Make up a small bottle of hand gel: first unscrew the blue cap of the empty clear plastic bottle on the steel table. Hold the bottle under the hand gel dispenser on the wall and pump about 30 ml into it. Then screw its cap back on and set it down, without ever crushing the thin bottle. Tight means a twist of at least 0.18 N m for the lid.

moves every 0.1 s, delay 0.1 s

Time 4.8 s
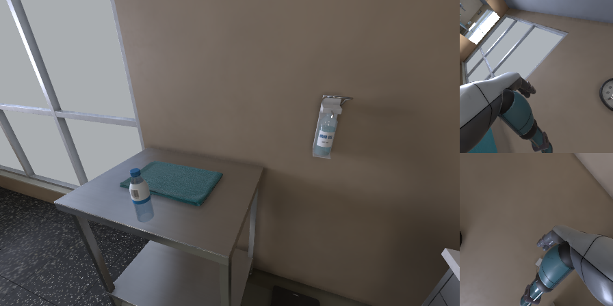C526 R603479345448510585585504552119t521486652i530630654m506630655e652572245 L450454352559515579577521439119t521513652i530370654m506370654e340500263

hold
R497503501498500499500t500503501i500497501m500496500 L497506502t500497501i500503501m500504500
R492507501496500498500t500507501i500493501m500493500 L492516506t500496501i500505501m500505500
R486512503494500496500t500510501i500490501m500490500 L485529511499500499500t500496501m500505500
R480516504491500494500t500511500i500489500m500489500 L479541515t500495501i500504501
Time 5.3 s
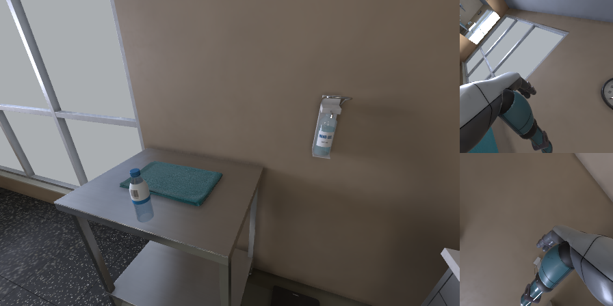C526 R601481345448515584586505551113t521491653i530624655m506625654e652571246 L447459354559516580577521439116t522510653i530375655m506374654e338504265

R477518505489499493500t500510500i500490500m500489500 L476547518499500499500t500486503i500509502m500505501
R478518505489499493500t500511500i500490500m500489500 L476548518499500499500t500499500i500500499m500501500
R480519504489500493500t500511500i500490500m500489500 L478546516499500499500i500498499
R481519503489500493500t500512500i500489500m500489500 L479545515499500499500e505587520
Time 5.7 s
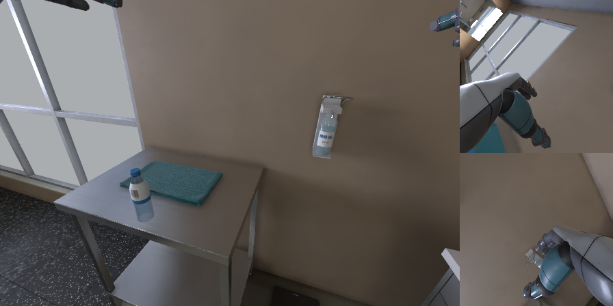C527 R592490346450532581586504551086t521504653i530611655m506612654e651566250 L438478361559516579577519439104t522503654i530380655m506377655e334533274

R480518504489499493500t500511500i500489500m500488500 L479546516499500499500e510587513
R478519504489499493500t500511500i500489500m500488500 L476548517499500499500e515586504
R477520505488500493500t500503500i500495500m500494500e496481512 L476548517499500499500t500501500
R477519505488500493500t500507499i500495499e501470504 L476548516499499499500
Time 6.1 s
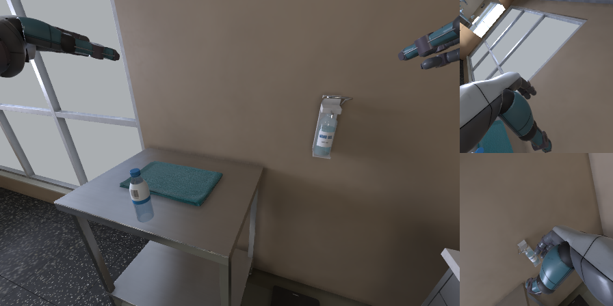C527 R583500348454550574586503551059t521518653i530598655m506597655e649561256 L427499368560516579577517438111t521508653i530376654m506376655e338572280

R478519504489499493500t500498500i500499500m500499500e503466499 L477548516499499499500
R479520503489499493500t500502500i500497500m500497500e502464498 L477548515499500499500
R479520504489500493500i500499500m500499500e499461500 L476547516499500498500
R478520505489500493500t501516498i500490499m500495499e496462503 L476548517
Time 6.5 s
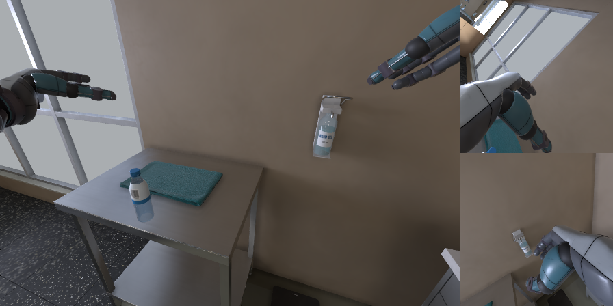C526 R572510350461568563586502550055t521519653i530594655m506595655e649542257 L416522376560516578577514438112t521508653i530376654m506376655e349609271

R477522507488499493500t500501500i500499500m500499500e492464507 L475549517
R476522507488499493500t499500500i500499500e490464509 L476548516499500499500
R476522507489499493500t499495501i500504500e486463511 L477548515
R476523507489500493500i500502500e484463512 L478549513499500498500
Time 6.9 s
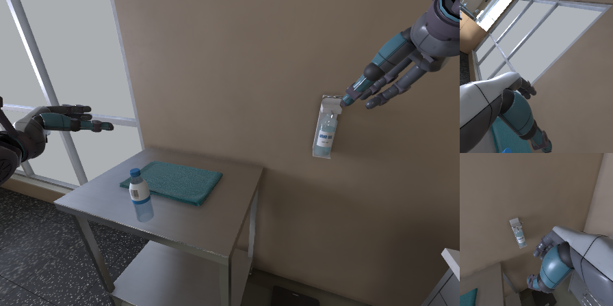C527 R563519352468580551586502551049t521523653i530592654m506593654e646530259 L407540383560517578577513437112t521508653i530376654m506376655e355622260

R476522508489500493500e482463513 L479550509499499498500
R475525509488499493500e478464515 L481553503498499498500
R474525510489499493500e475462515 L486553495498500498500
R474525510489500493500e473464516 L491553488498500497500
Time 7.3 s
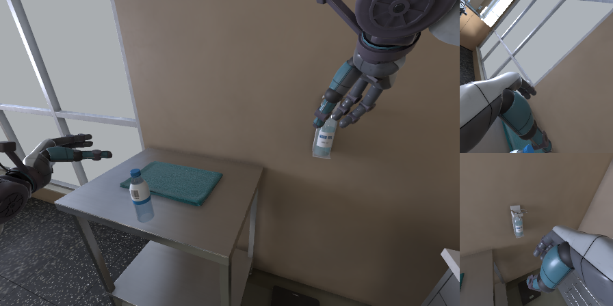C527 R553531355477590536586502551050t521523653i530593654m506593654e638515265 L398563386561517578578509438112t521508653i530376654m506376655e362633245

R474523510489500493500e469462516 L494551483498500497500
R474525510489499493500e464464518 L498552481497500497500
R475526510489499493500e465472519 L502553485497500497500
R475526510489500493500e463482524 L506554493497500498500
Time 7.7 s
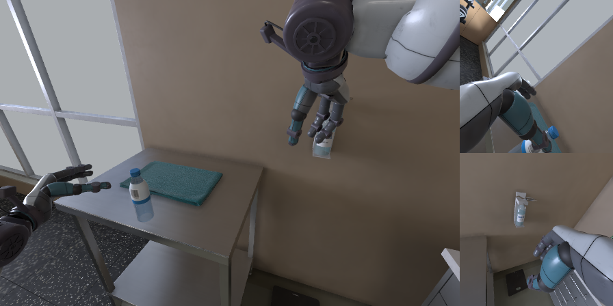C526 R542542359487597520586501551050t521523653i530593654m506593654e625499273 L396586379561517577578504437112t521508653i530376654m506376654e371642226

R475526511490500493500e461483523 L510553502498501498500
R475525512490500493500e460486523 L513550511
R478521509491500494500e466494521 L512542513499500499500
R484515506494499496500e475495514 L510528511
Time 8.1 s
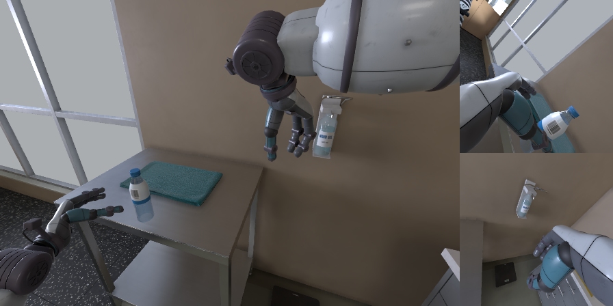C527 R531555363498600503586500551050t521523653i530593654m506593654e604491285 L401610381562517577578500437112t521508653i530376654m506376654e383649217

R493509503497500498500e485496507 L507515506
R498501500e494496501 L503505501
Re500499499 L501502499
hold
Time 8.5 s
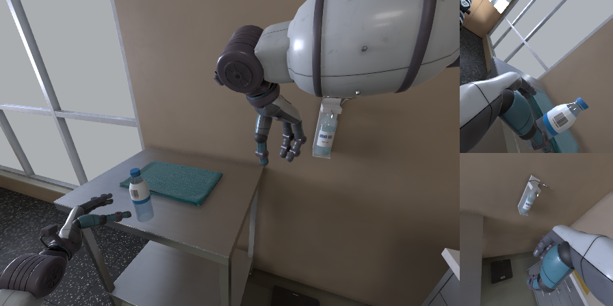C526 R529557364500600500586500551050t521523653i530593654m506593654e600490287 L403614383562517577578500437112t521508653i530376654m506376654e385650218

hold
R500501501 L504499505t500497500i500504500m500503500
L510497511t500494500i500507500m500507500
L517496517t500491500i500510500m500510500
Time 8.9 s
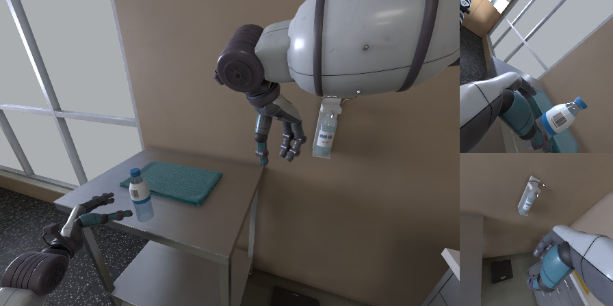C526 R529557364500600500586500551050t521523653i530593654m506593654e600490287 L404613384562517577578500437109t522507653i530378655m506377654e386651219

L522495521t500490500i500510500m500511500
L523495522t500496500i500505500m500505500
L521495521t500496500i500504500m500504500
L515497515t500497500i500503500m500501500
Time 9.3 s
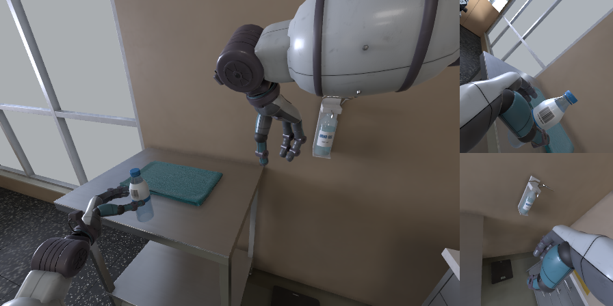C527 R528557364500600500586500551050t521523653i530593654m506593654e600490286 L413611393562517577578500437089t522498653i530388655m506388654e393655230

L510498509t500485501i500510501m500505500
L504499504t500499500i500501500m500501500
L501499501t500495500i500503500m500503500
Lt500506499i500495499m500498500
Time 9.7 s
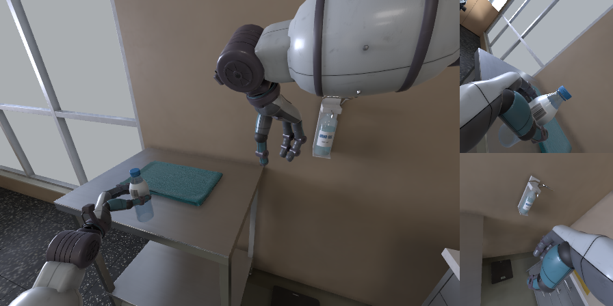C526 R529557364500600500586500551050t521523653i530593654m506593654e600490287 L417611397562517577578500437079t522491654i530393655m506391654e397657237

Lm500499500
Lt500501500i500501500m500502500
Lt500495500i500506500m500505500
Lt500495500
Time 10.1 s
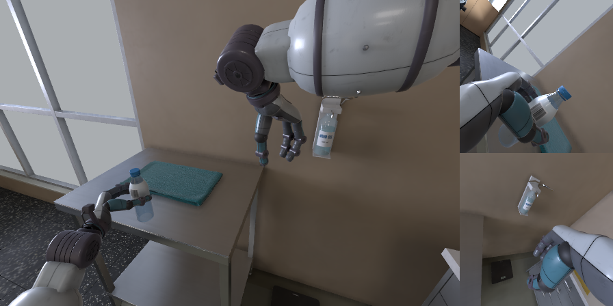C526 R529557364500600500586500551050t521523653i530593654m506593654e600490286 L417611397562517577578500437081t522493653i530392654m506391655e397657237

Lt500496500i500505500m500505500
Lt500496500i500505500m500505500
Li500505500m500505500
Lt500496500i500505500m500505500
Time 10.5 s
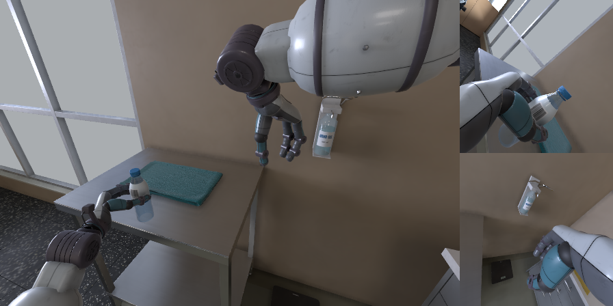C526 R529557364500600500586500551050t521523653i530593654m506593654e600490287 L417611397562517577578500437067t522487653i530400654m506399655e397657237

Lt499496500i500505500m500505500
Lt499496500i500505500m500505500
Lt500496500i500505500m500505500
Lt500501500i501500500m500505500
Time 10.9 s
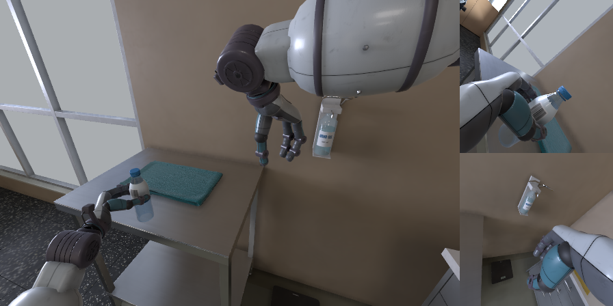C526 R529557364500600500586500551050t521523653i530593654m506593654e600490287 L417610397562517577578500437060t521484653i530405655m506404655e397657237

Lt500496500i500502500m500501500
Lt501488499i500506499m500502499
Lt501480497i499511498m500504498
Lt501481497i500511498m500506498
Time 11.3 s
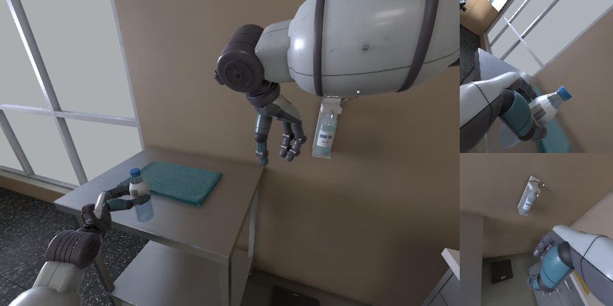C526 R529557364500600500586500551050t521523653i530593654m506593654e600490287 L417610397562517577578500437057t522483653i530406654m506405655e397657237

Lt501480497i500513498m500508498
L499500499i500514498
Lm500508499
hold
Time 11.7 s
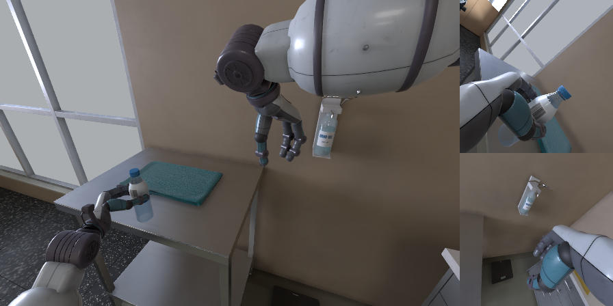C526 R529557364500600500586500551050t521523653i530593654m506593654e600490287 L416611397562517577578500437054t521480653i530407654m506406654e397657236

hold
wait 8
L500489500
R500500500500501500500 L502477500e494496511
R500500500500503500500 L514469496e503499516
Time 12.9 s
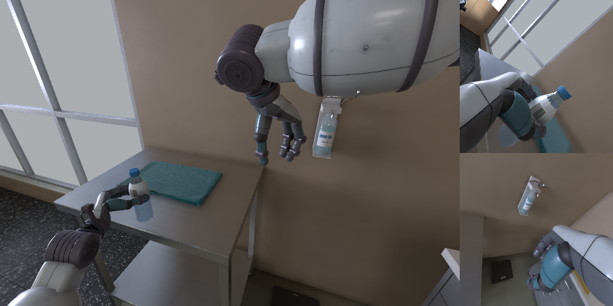C526 R529557364500600500586500551050t521523653i530593654m506593654e600490287 L416609397562517577578500437054t521481653i530407654m506406654e397657237

R500500500500503500500 L528469492500499500500e517506516
R501501500500503500500e495496500 L541479488e531512512
R501500500500504500500e493491498 L549491486500499500500e541514504
R500500500500504500500e492489498 L552497484500499500500e546514499
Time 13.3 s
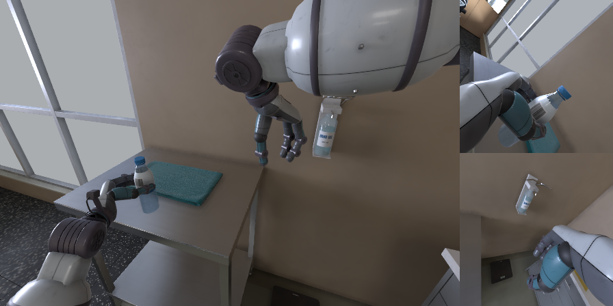C527 R529557364500600500588500547050t521523653i530593654m506593654e599489287 L427597393561517577578500438054t521481653i530407654m506406655e403659243

R500499500500504500500e492489498 L552498484500499500500e534510497
R500501500500504500500e494494500 L552500484e520506497
R500501500500505500500 L552500485500500500500e511503498
R500501500500505500500 L552500485500500500500e507501501
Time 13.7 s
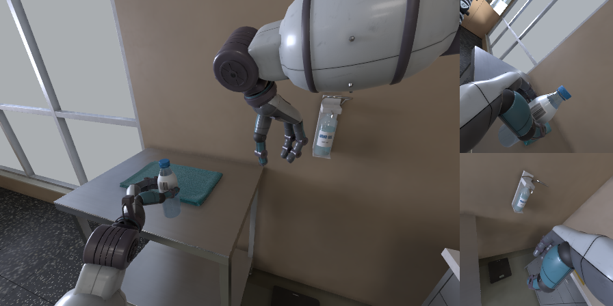C526 R529557364500600500591500541050t521523653i530593654m506593654e595485286 L450597386559517579580500440054t521481653i530408654m506406654e419664242

R500501500500505500500 L552500485500500500500e499499505
R500502500500505500500 L552500484500500500500e501499508
R500501500500505500500 L552499484500500500500e505500512
R500502500500505500500 L552500484500500500500e506500515
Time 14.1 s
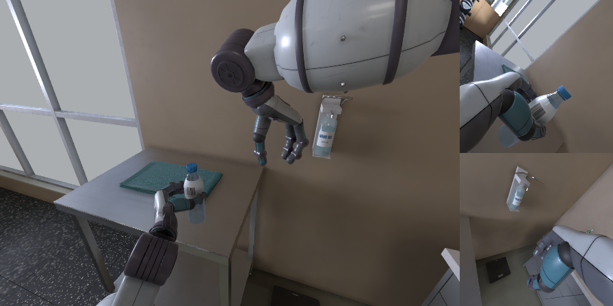C526 R529558364500600500594500534050t521523653i530593654m506593654e594485287 L472597380558517580581500441054t521481653i530408654m506406654e422665244

R501502500500504500500 L552500485e509499517
R500502500500504500500 L552500485500500500500e510498521
R500502500500504500500 L552500485e511497525
R500502500500504500500 L552500484500500500500e514497526
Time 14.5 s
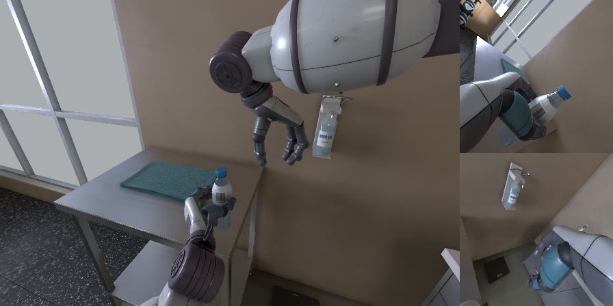C526 R529559364499600500596500528050t521523653i530593654m506593654e592485288 L495597373557517581582500443054t521481653i530408654m506406654e427665251

R500502501500504500500 L552500485e516496529
R500502500500503500500 L551500485e516494532
R500502500500503500500 L547500487499500500500e512490538
R500501500500503500500 L534500490e507489535
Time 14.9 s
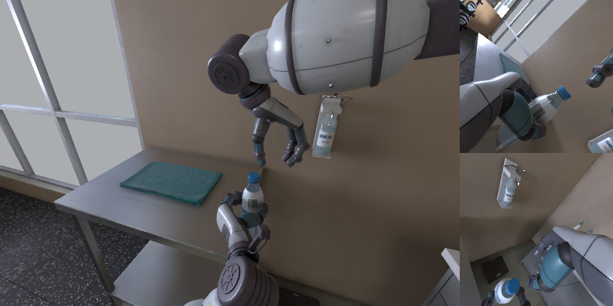C526 R529559364500600500598500522050t521523653i530593654m506593654e591486289 L520597365555516582583500444054t521481653i530408654m506406654e436662267

L521500494t500482497i500512498e506494520
R500502500500501499500 L510501497
L503499500500501501500
hold
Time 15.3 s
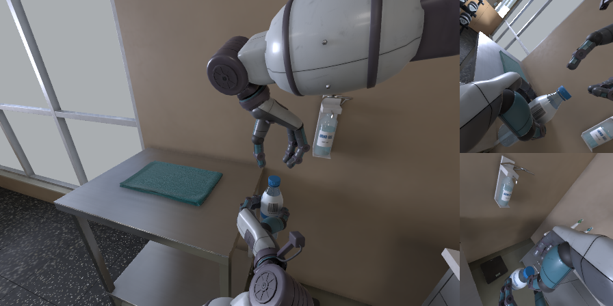C527 R529560364500600500598500519050t521523653i530593654m506593654e590486290 L528597362555517582583500444054t521481653i530408654m506406655e438660272

hold
R500504500t500502500i500499500m500498500
R500509499i500499500m500499500
R500515499t501511498i500494499m500497499
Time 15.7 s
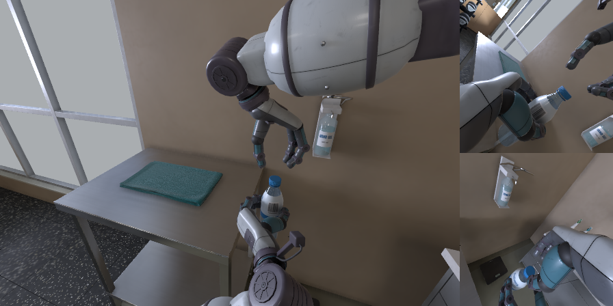C526 R529561364500600500598500519050t521523653i530593654m506593654e590487290 L528597363555517582583501444054t521481653i530408654m506406655e438660272

R500519499t500501500i500499500m500499500
R500520500t500503500i500499500m500499500
R500518500t501512498i500492499m500495499
R500514500t500499500i500500501m500499500
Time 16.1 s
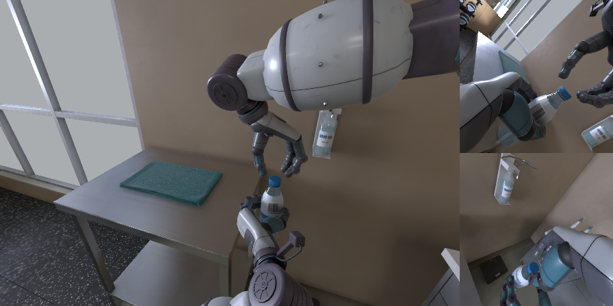C526 R529568364500600500598500519043t521528653i530590654m506591654e591490292 L528597363555517581583501444054t521481653i530408654m506406655e438660272

R500509499e499501501
Ri500504501
hold
hold
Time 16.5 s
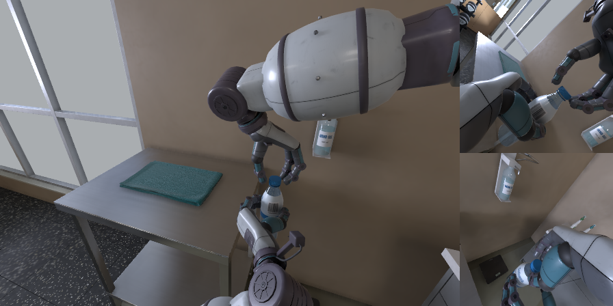C527 R529572364500600500598500519041t521528653i530590655m506590654e591491293 L528597363555517581583501444054t521481653i530408654m506406655e438660272

R500500501
hold
hold
Rt500503501i500496500m500497501
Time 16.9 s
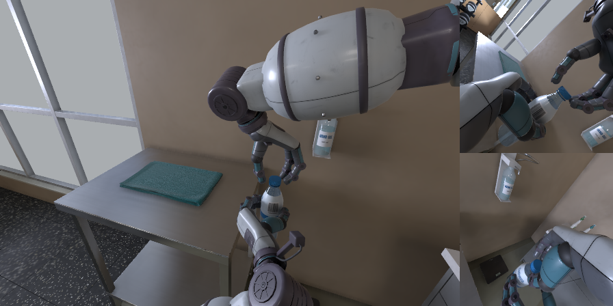C527 R529572364500600500598500519042t521527653i530589655m506590654e591492293 L528597363555517581583501444054t521481653i530408654m506406655e438660272

Rt500504501i500494500m500496501 Lt502481498m500507498
Rt500504500i500494500m500495500
Rt500505500i500494500m500494500
Rt500505500i500494500m500494500
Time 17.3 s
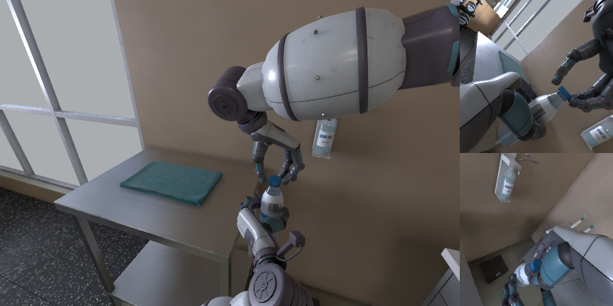C526 R529572364500600500598500519034t522531653i530584655m506586655e591492293 L528597363555517581583501444054t521481653i530408654m506406654e438660272

Ri500494500m500494500
Rt500504500i500494500m500494500
Rt500501499i500498499m500499499
Rt501511497i500493498m500496498
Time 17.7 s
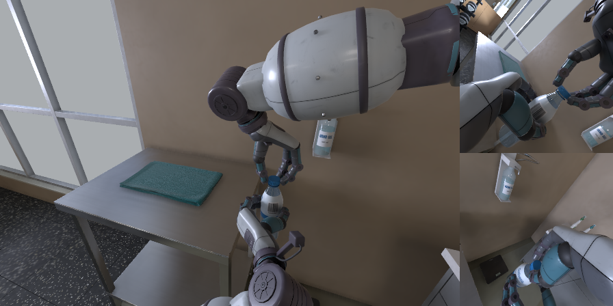C526 R529572364500600500598500519025t522534654i530578655m506580655e591492293 L528597363555517582583500444054t522481653i530408654m506406654e438660272

Rt502522493i500487495m500493497
Rt503530490i500482493m500490496
Rt502525492i499484494
Rt501518495i499488496m501493497
hold
